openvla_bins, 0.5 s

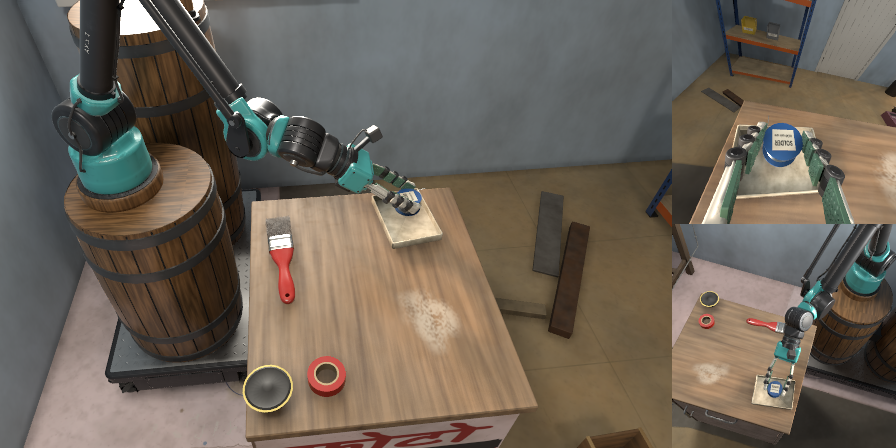R 149 -59 1016, 83 36 42, 5 71 -71, 51. Camera 754, 0 -70 -71

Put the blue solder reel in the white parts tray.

129 130 132 128 128 128 91
